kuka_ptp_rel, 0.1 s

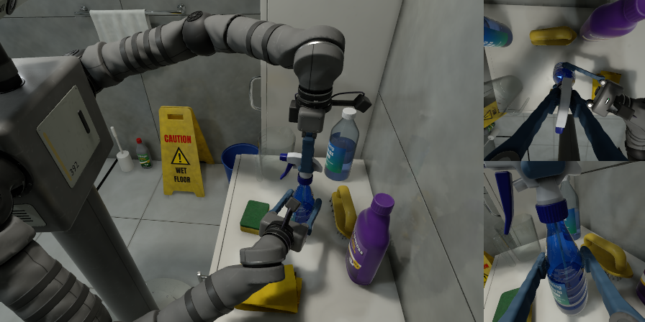R joints 25 18 -19 98 -123 65 -61, 626 -27 113, 46 85 -26, 88 -48 0, 59. L joints 106 0 -98 52 -110 115 -2, 624 -31 247, 0 0 -100, -26 -96 0, 14. Camera 498 -550 711, -3 76 -65, 100 0 -5

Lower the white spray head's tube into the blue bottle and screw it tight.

R: PTP_REL {A1 0.45, A2 0.18, A3 -0.17, A4 -0.48, A5 0.78, A6 0.52, A7 -0.82}
R: GRIP(53.1)
L: PTP_REL {A1 0.33, A2 -0.01, A3 -0.75, A4 0.06, A5 1.05, A6 -0.56, A7 -11.25}
L: GRIP(0.2)
